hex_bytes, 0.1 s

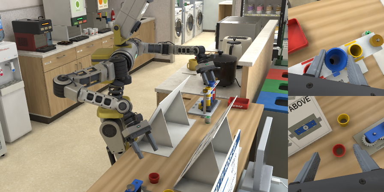R -8 677 1085, 44 77 -46, -72 0 -69, 71. L 378 631 1769, 28 81 -52, -88 0 -47, 43. Base. Camera 804, -1 37 93, 100 4 0

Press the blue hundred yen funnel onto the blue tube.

8008008008008008005B18168067E18087FE804842800800800
